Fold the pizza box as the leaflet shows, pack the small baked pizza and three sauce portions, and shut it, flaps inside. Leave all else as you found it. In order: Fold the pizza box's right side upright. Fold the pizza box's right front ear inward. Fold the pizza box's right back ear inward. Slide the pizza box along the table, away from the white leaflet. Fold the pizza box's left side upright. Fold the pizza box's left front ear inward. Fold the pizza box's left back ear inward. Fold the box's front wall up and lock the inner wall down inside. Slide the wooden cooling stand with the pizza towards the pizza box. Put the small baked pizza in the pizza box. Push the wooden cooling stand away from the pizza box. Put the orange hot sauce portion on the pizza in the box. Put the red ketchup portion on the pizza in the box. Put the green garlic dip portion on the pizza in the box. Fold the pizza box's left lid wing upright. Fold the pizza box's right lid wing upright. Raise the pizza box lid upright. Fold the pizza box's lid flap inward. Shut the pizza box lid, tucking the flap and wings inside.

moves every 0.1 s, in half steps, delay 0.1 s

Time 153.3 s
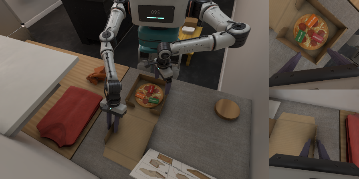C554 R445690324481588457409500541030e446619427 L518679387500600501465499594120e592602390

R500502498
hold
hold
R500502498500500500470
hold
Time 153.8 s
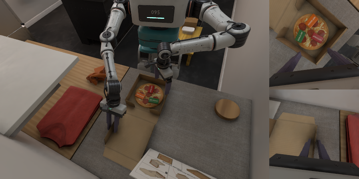C554 R445690324481588457409500541030e446619426 L518679387500600501465499594120e592602390

hold
hold
hold
hold
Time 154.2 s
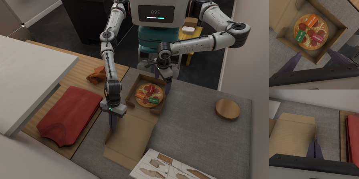C554 R445690324481588457409500541002e447619426 L518679387500600501465499594120e592602390

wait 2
R502472506496500502500e462474506
R505442512490500505500
R509434522490500505500
R514432529494500502500
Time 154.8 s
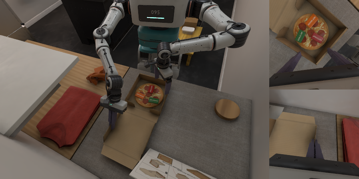C554 R445682326477584451409500542003e438614428 L518679387500600501465499594119e592602390

R518434535494498502500
R520442539494498502500
R522448541494498502500
R524452545496498502500
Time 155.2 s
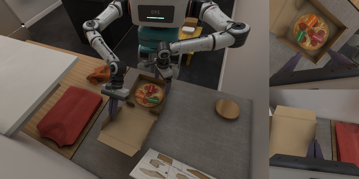C554 R448668333474578443409500542003e426606433 L517679387500600501465499594119e592602390

R527458551496498502500e475470517
R529464553496498502500e479468517 L500514498
R529470557496498502500
R531476558496498502500
